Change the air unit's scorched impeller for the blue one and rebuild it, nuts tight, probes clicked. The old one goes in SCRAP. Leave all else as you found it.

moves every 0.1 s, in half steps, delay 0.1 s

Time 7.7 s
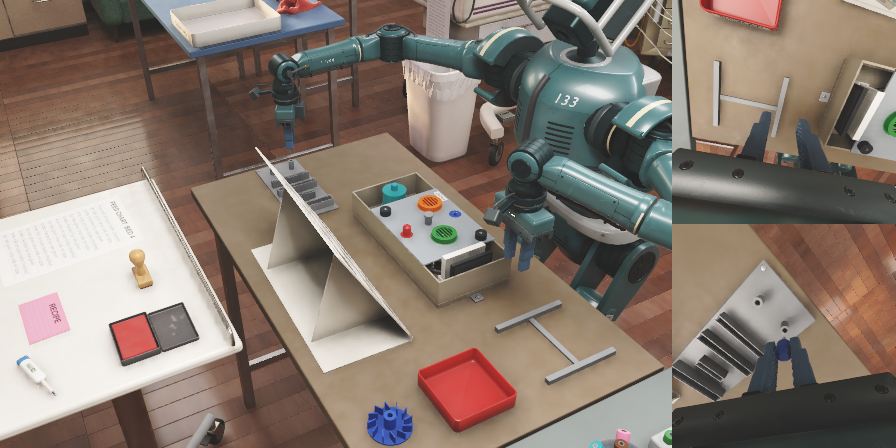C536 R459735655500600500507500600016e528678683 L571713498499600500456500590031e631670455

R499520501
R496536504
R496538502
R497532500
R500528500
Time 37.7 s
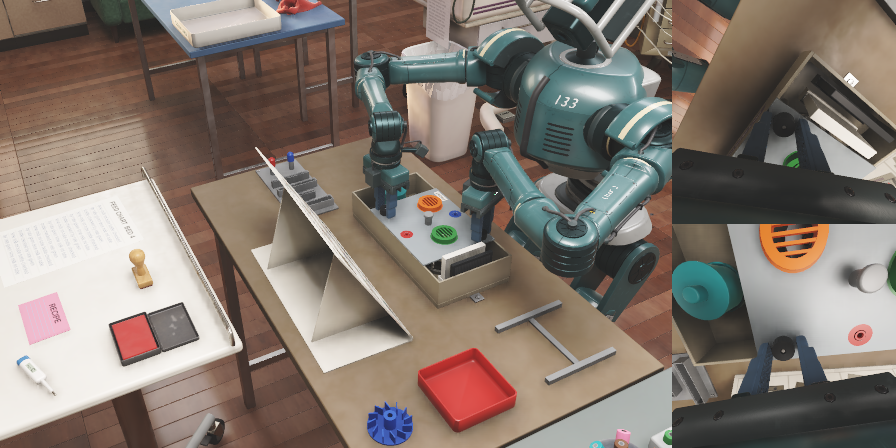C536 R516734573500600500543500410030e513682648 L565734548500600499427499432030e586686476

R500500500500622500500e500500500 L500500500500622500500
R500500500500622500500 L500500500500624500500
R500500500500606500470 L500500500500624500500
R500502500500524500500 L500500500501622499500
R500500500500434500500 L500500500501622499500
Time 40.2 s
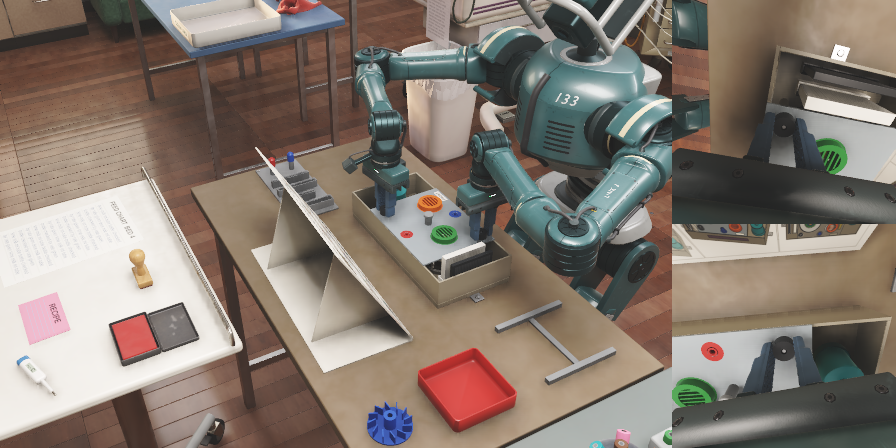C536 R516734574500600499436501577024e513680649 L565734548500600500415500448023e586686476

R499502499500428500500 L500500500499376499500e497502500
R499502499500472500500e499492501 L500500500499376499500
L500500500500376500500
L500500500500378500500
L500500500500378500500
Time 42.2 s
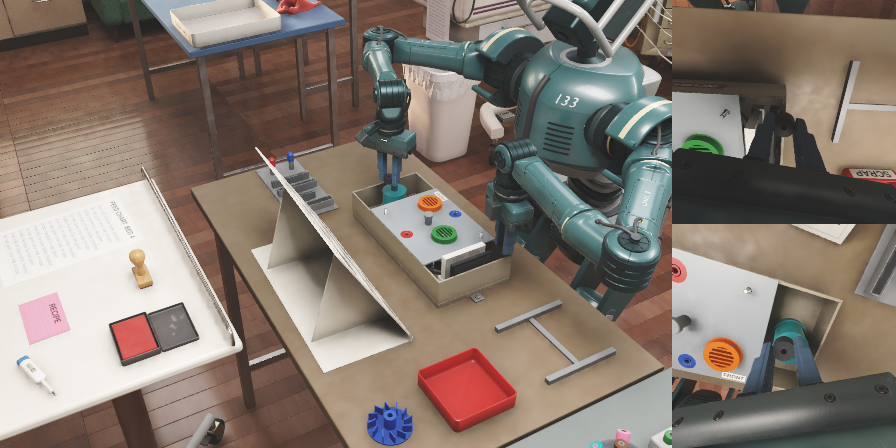C536 R520725594500600499419500559024e519674667 L574731528500600500518500402023e605684463

R521522616500520500500 L526594451500598500500
R523522621500520500500 L513592474500580500500
R523526621501520499500 L505572491500550500500
R521534619501522499500 L503544497500522500500
R520552609501522499500 L500520500
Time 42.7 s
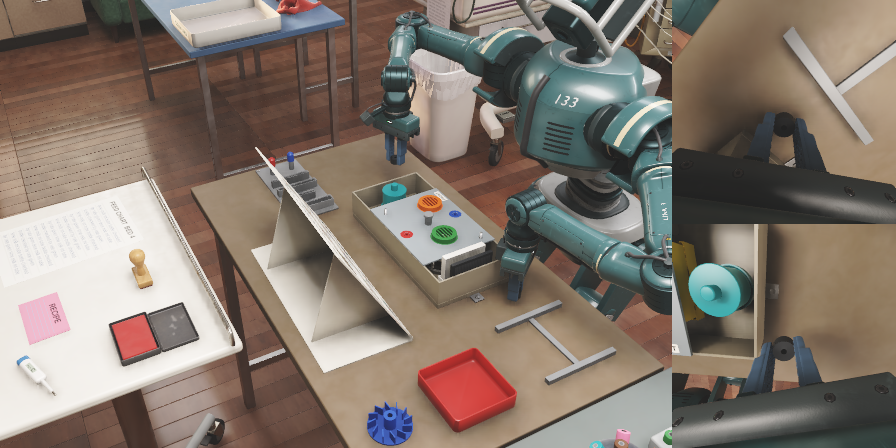C536 R527732626500600499432501573024e542676696 L579753519501600500451500413023e622692458

R517572594500520500500
R512582567501518501500
R506582538501514501500e522502512
R501566514500508500500
R499540504500504500500
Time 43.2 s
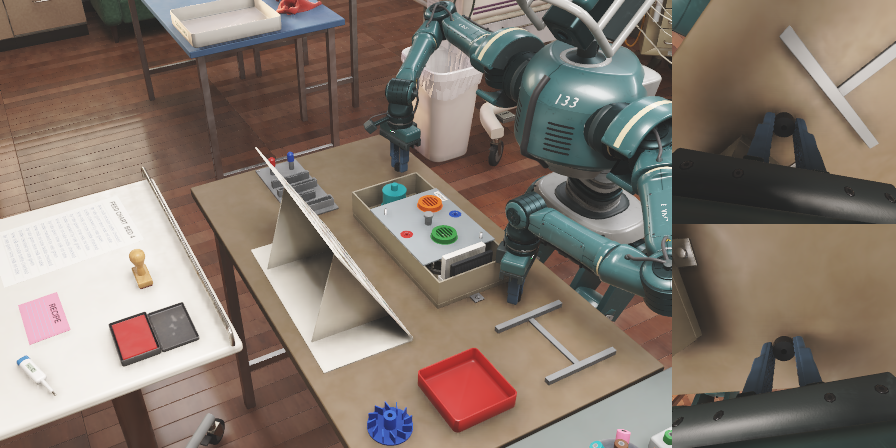C536 R530751644500600500444500583024e563674708 L579754519500600500451500413023e622693458

R500518500
hold
hold
L500500500500500500500
hold
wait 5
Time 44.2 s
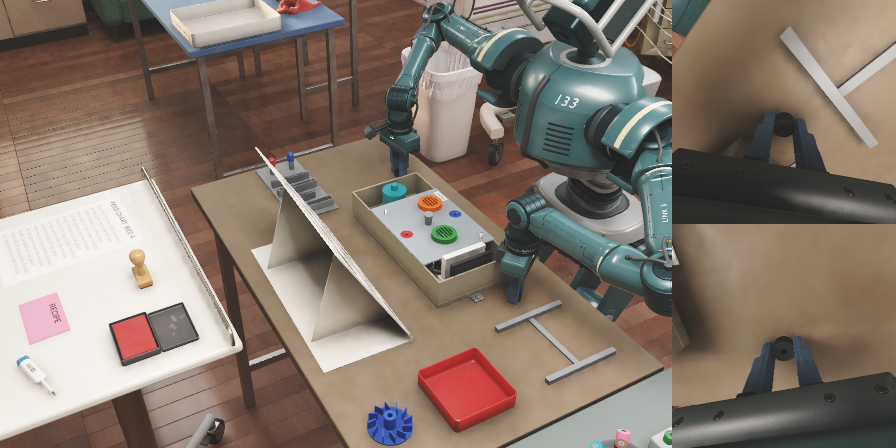C536 R530754644500600500445500583024e562675708 L579754519500600500451500413023e622693458

hold
L500500500500500500510
L500500500500500500508
hold
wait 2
L497484500
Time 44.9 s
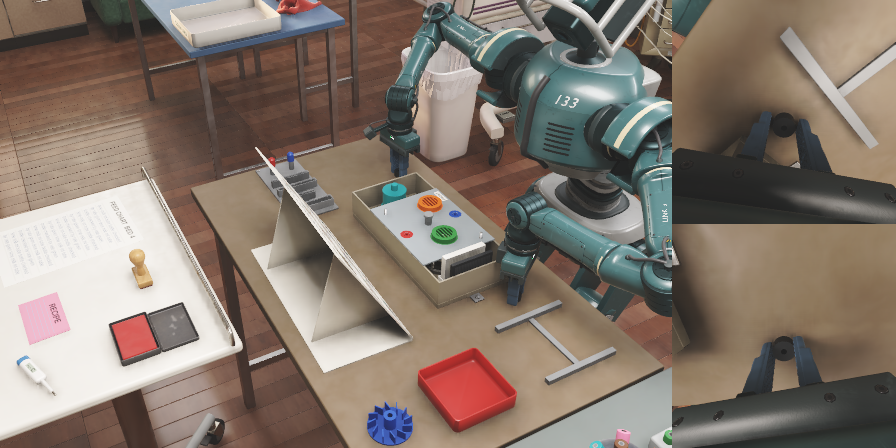C536 R530754644500600500445500583024e562675708 L579754519500600500451500413031e622693458

L497462500
L489432503500516500500
L479406508500542500503
L453404522500574500500
L424420536500600500500
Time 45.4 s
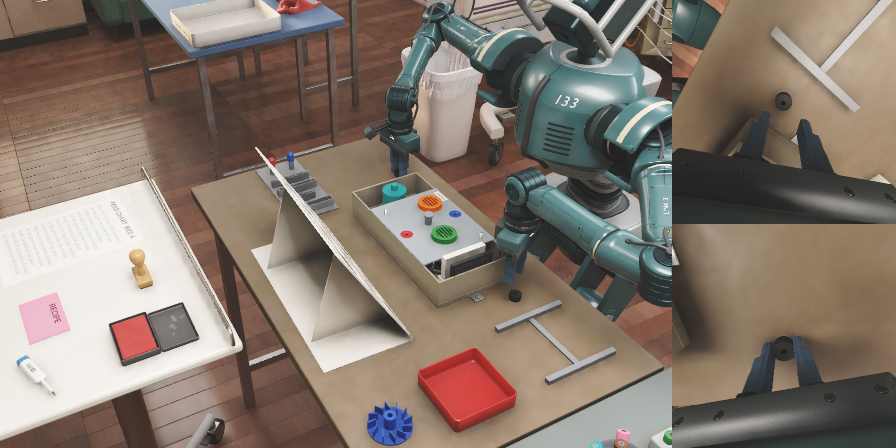C536 R530754644500600500445500583024e562675708 L576738520499600500434499425034e619687458

L404444553499614499500
L399464567499618499500e383476558
Re499500499 L405476584501620499500
L414480595503620500500
L426480603501618501500
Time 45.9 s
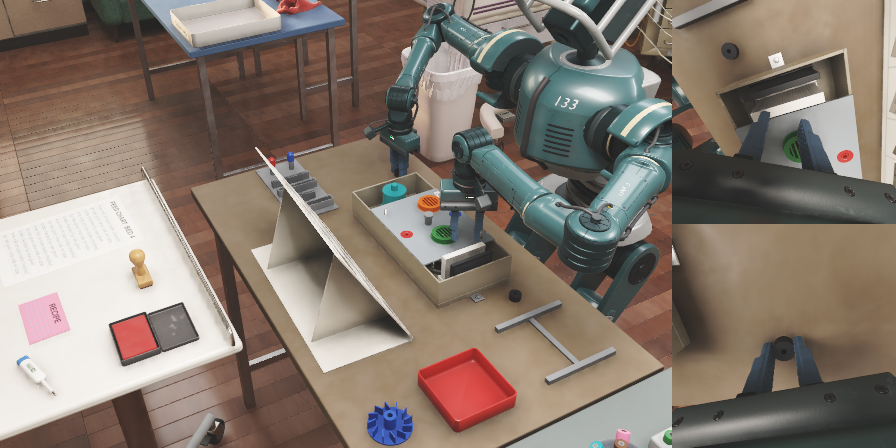C536 R530754644500600500445500583024e562675708 L552725538501600500402501520034e591680471

L436482609501618501500
L450484597501602501500
L465488571501578501500
L479494541500546503500
L491498516500520503500
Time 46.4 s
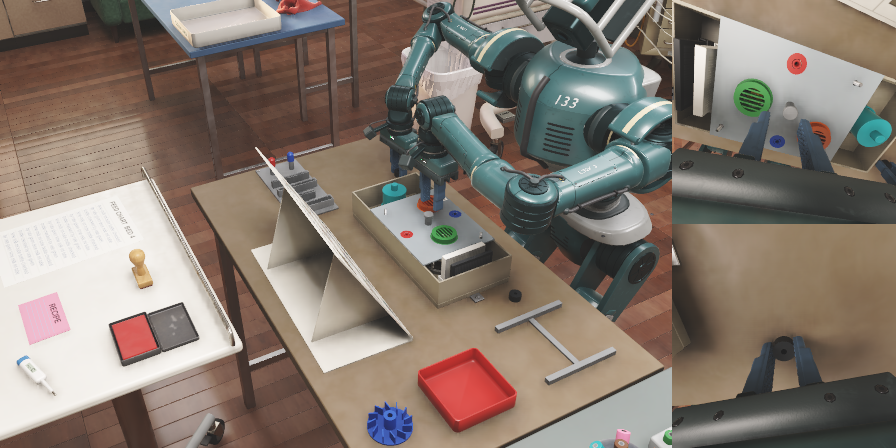C536 R530754644500600500445500583024e562675708 L539721561500600500453500588034e572676493

hold
hold
hold
hold
L499526499
L499548499501498499500
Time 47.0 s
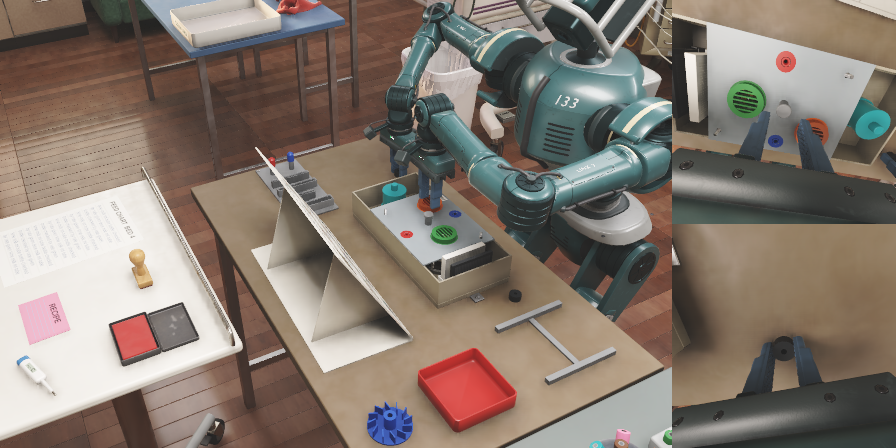C536 R530754644500600500445500583024e562675708 L539721562499600500457500590034e571676495

L500556500
L500548500500500500500
L500530500
hold
hold
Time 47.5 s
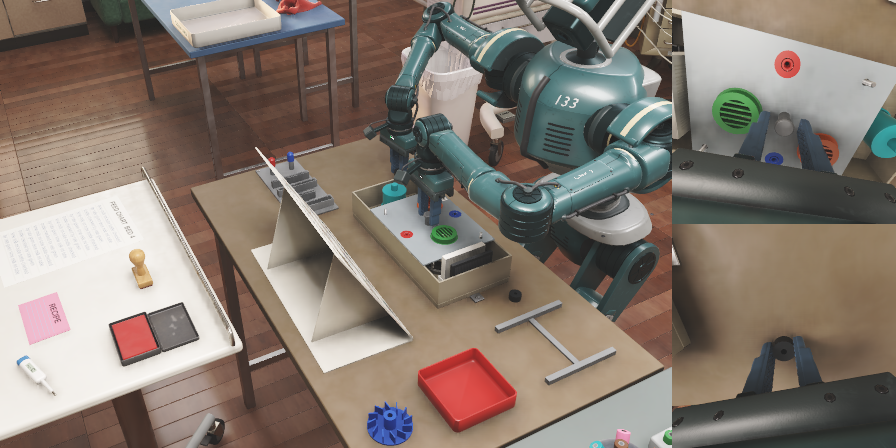C536 R530754644500600500445500583024e562675708 L539732562500600500456500590034e571682494

L500502500500500500466
hold
hold
hold
hold
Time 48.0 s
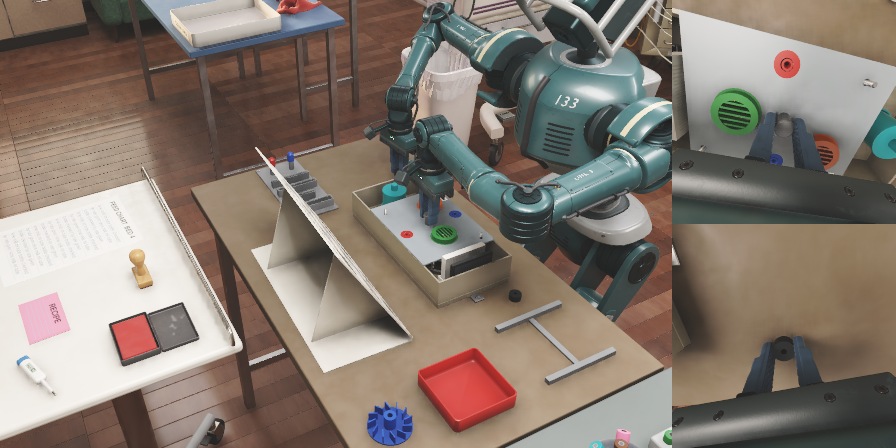C536 R530754644500600500445500583024e562675708 L539733562500600500456500590021e571682494

hold
R500500500
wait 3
R500500500500500500510
R500500500500500500507
hold
hold
R500494500 L500492500
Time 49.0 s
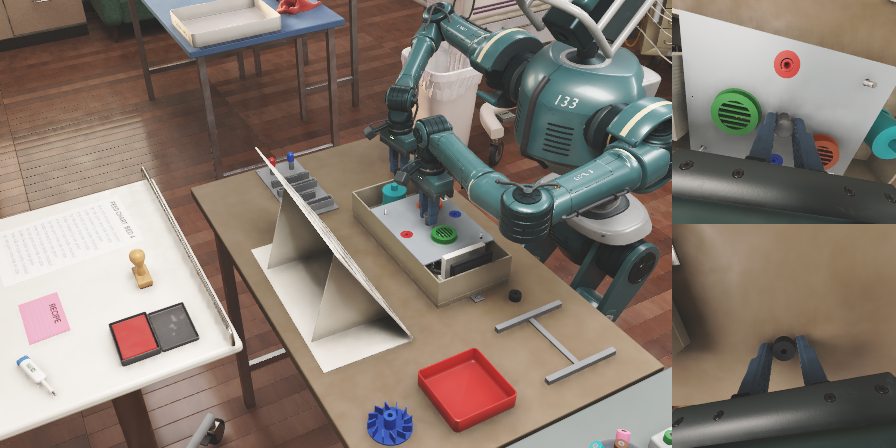C536 R530754644500600500445500583031e562675708 L538733562500600500456500590021e571682494

R500476500 L500476500
R501452493500498500500 L503458497500496500500
R503430476500496500500 L509442487500486500500
R507424450500492500533 L522442466500472500500
R514432419500486500500 L544458437500460500500
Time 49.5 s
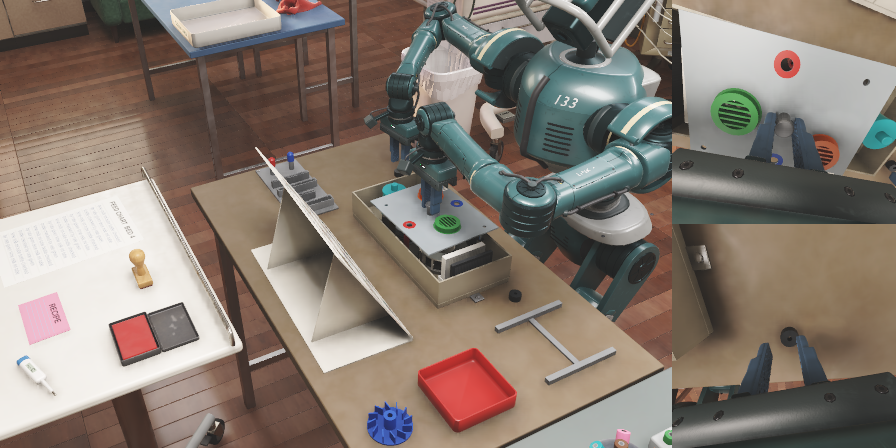C536 R531743641500600500443500582031e563674708 L540723560500600500450500587021e571678493

R519448396500482500500 L561478412499450499500
R521462384500482500500 L570490399500448500500
R522472380500482500500e370508393 L576496396500446500500
R524476381500484500500e382500380 L577498394500446497500
R524478381499484499500e400496366 L577500394500448497500
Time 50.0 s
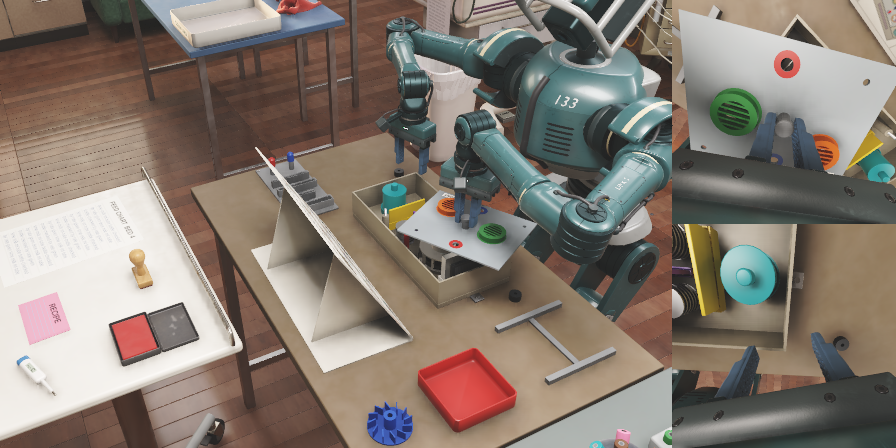C536 R535731612500600500431500572064e535678690 L557719536499600500417499556021e589676472

R522478380499482499500e417496360 L577500394499448499500
R524478378500482500500e431490356 L577502394500446500500
R522476380500482500500 L577508394500446500500
R524476378499482499500 L576518396499446499500
R524478378499482499500 L573532399500446497500
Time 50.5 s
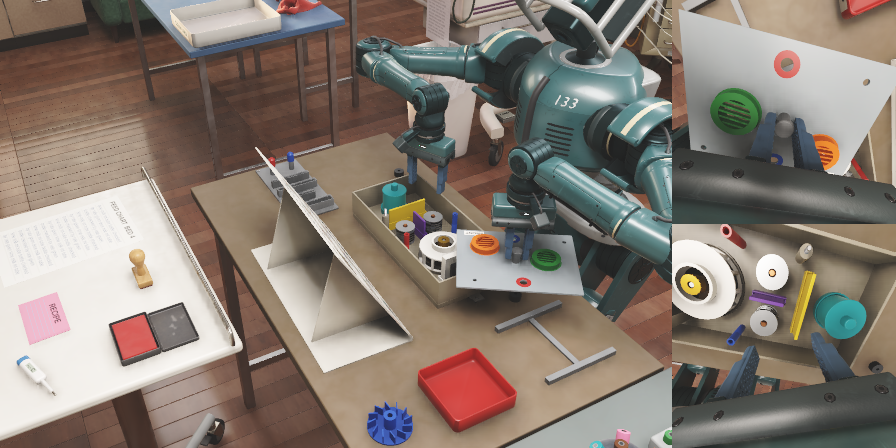C536 R541725581500600500421500561064e514675654 L576720508499600500401499510021e625677455

R523484383500480500500 L566552409501446499500
R521496387499480501500 L557578422500446500500
R518512406497484500500 L541592443499452499500
R513530438497488500500 L524592468499462499500
R503536470497492500500 L509578487500474500500
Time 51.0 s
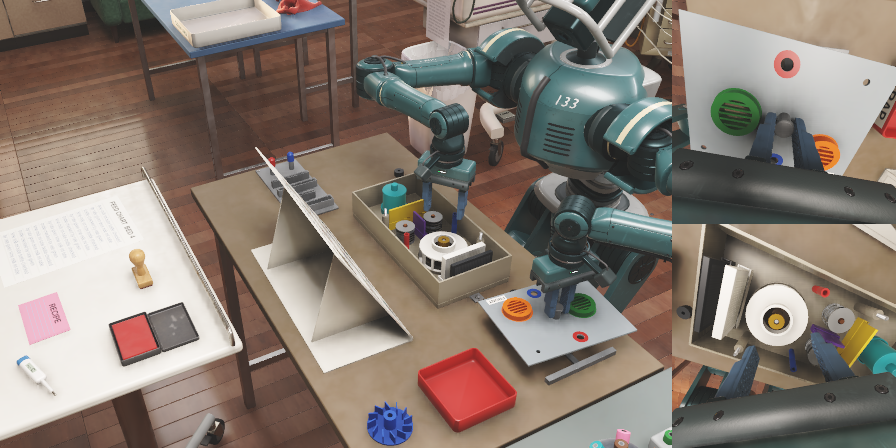C536 R546724553500600500412500548064e513674621 L591739487500600500407500463021e658679457

R501522490 L503550497
R500506497500498500500 L500524500
L499508501
hold
hold
R499518501
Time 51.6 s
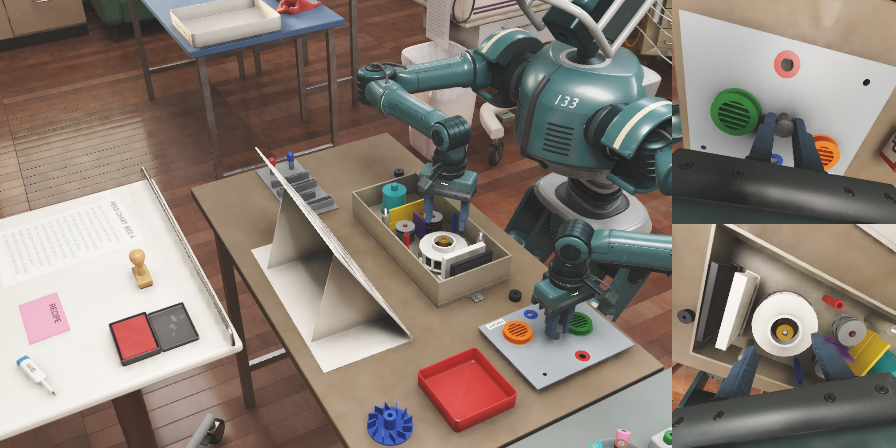C536 R546728550500600500411500545064e514677617 L591748486499600500410499456021e660680457

R497536500
R497548500
R499548499
R500544500
R500536500
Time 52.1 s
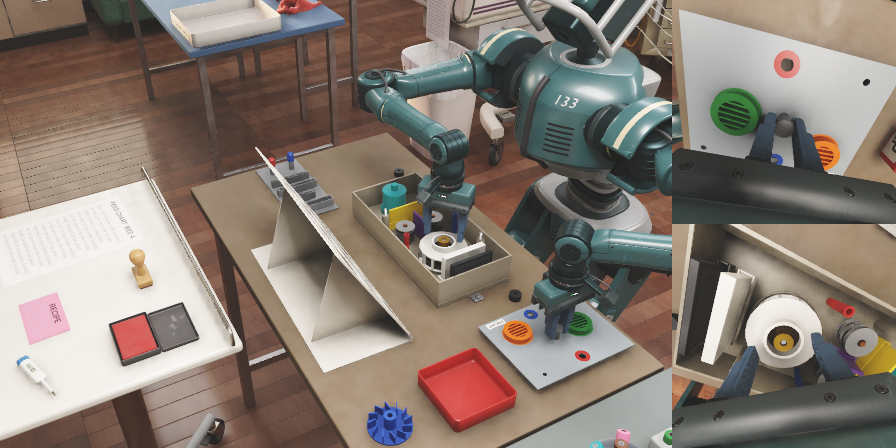C536 R546737550500600500411500545064e514681618 L591748486499600500410499456021e660680457

R500520500
hold
R499500499
R499500499500500500460
R500500500500500500460
R500500500500500500460
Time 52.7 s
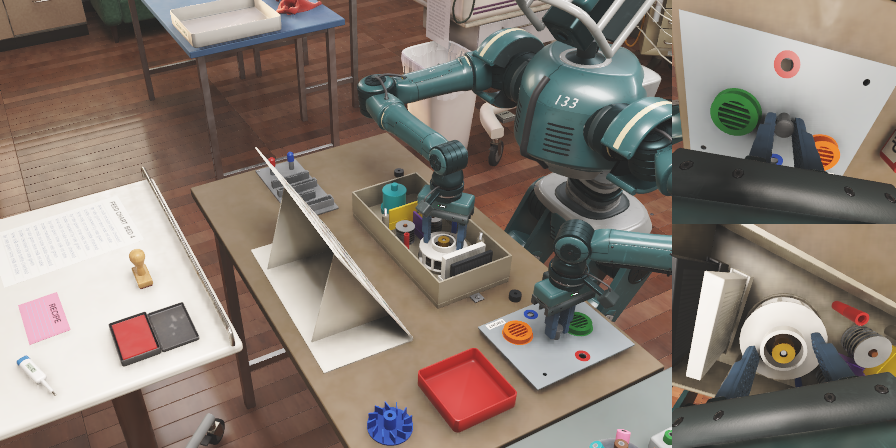C536 R546741550500600500411500545063e514684618 L591748486499600500410499456021e660680457

R500500500500500500460
R500500500500500500490
R500500500500500500490
R500500500500500500490
hold
hold
hold
hold
L500500500500500500500
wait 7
L500500500500500500513
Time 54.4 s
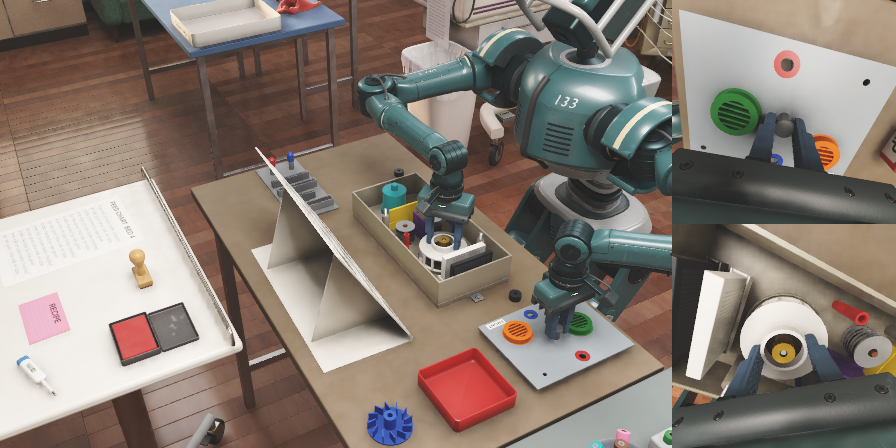C536 R546741550500600500411500545050e514684618 L591748486499600500410499456021e660680457

hold
hold
hold
R500494500 L500496500
R500474500 L501478501
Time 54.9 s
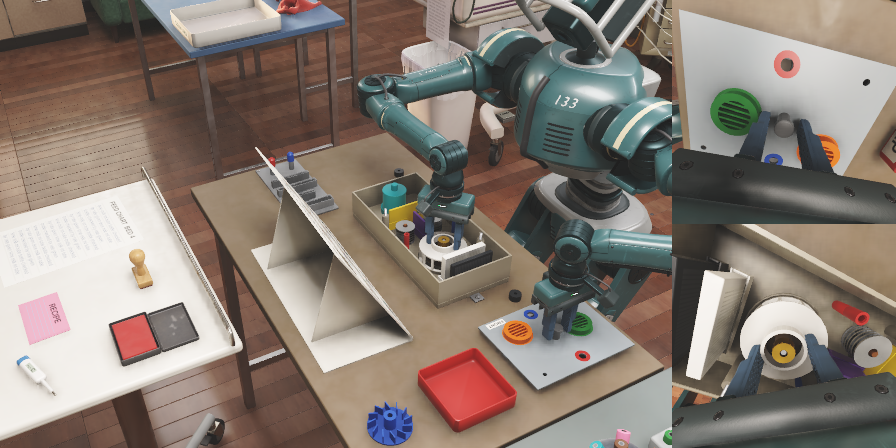C536 R546741550500600500411500545050e514684618 L591748486499600500410499456034e660680457

R500452500 L497454503
R500440500 L483428506
R499436501 L464410510
R495430509500504500500 L440406519
R488424522500508500500 L426412525
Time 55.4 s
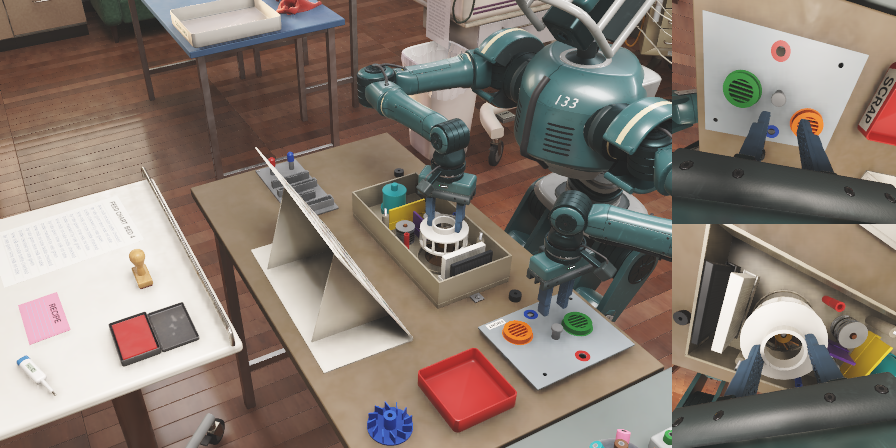C536 R546728550500600500411500545050e514678618 L586731488499600500410499456034e657679456

R472434555500512500500 L435430524
R456452587500516500500 L454452518
R446474607500518500500 L475476510
R443490613500516500500
R442500615503516500500
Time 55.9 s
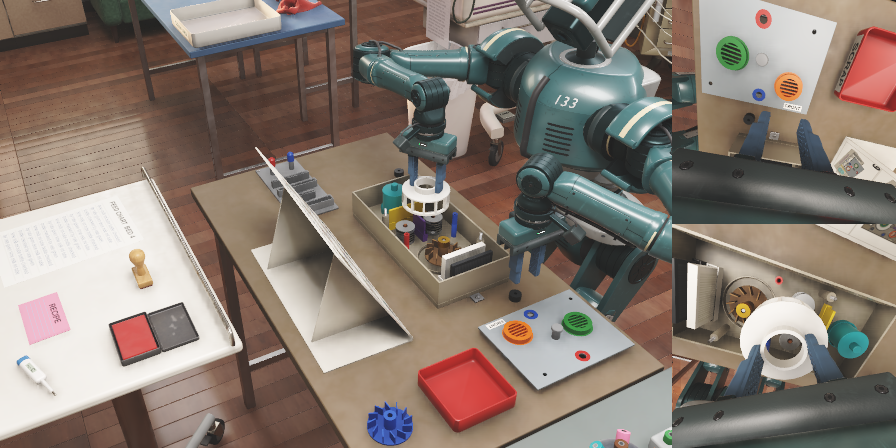C536 R536715570500600499417501556050e512671637 L574717493499600500410500456034e637678454

R442504615503516500500 L501500499
R441506616500518500500e543504634
R442506615500518500500 L500500500e500494500
R443510613501516501500
R445520612503516500500
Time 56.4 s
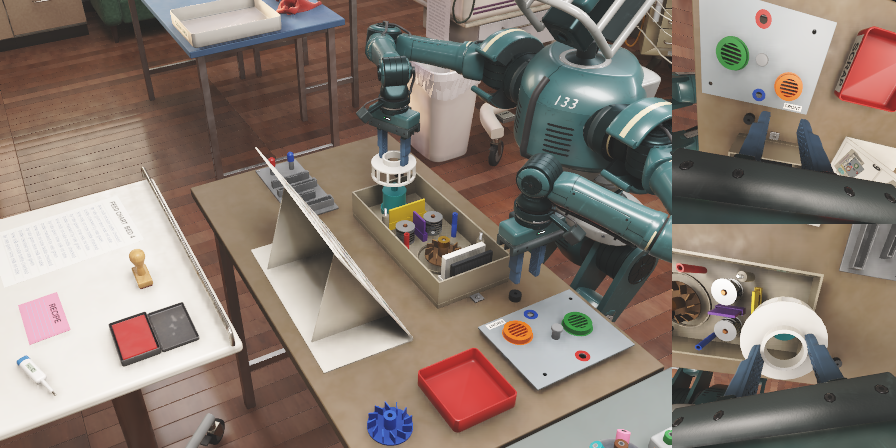C536 R521716601500600499427501568050e521673672 L574717493499600500410500456034e637678454

R445536609501516501500
R448552602500518500500
R456574587500518500500
R465592568501516501500
R478596539501512501500
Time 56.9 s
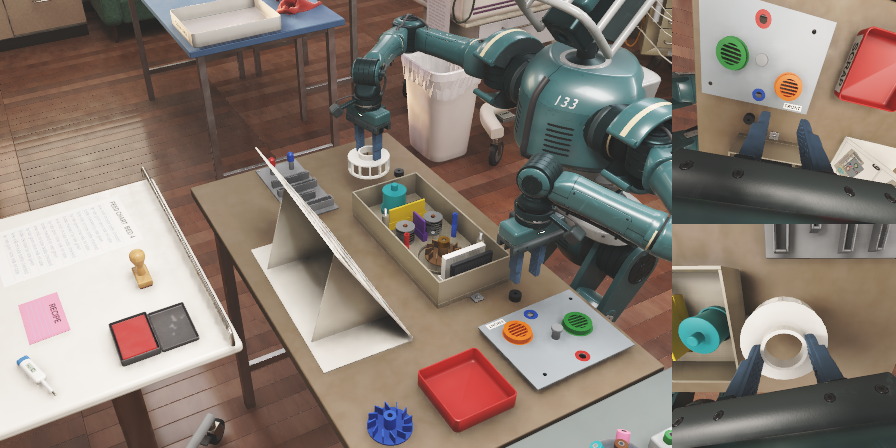C536 R509730627500600499439501579050e539677694 L574717493499600500410499456034e637678454

R490586518500508500500
R497556506500504500500
R500530500
R501510499
R501506499
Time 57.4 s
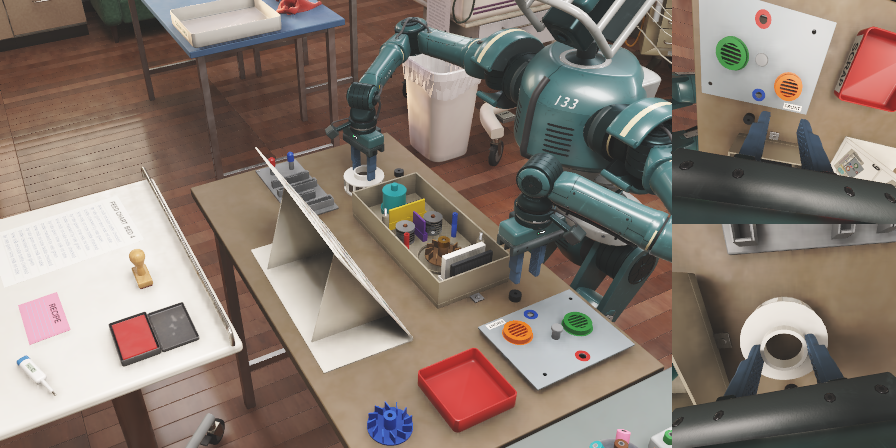C536 R506745631500600500443500582050e542680696 L574717493499600500410499456034e637678454

hold
hold
R500500500
hold
hold
hold
R500500500500500500512
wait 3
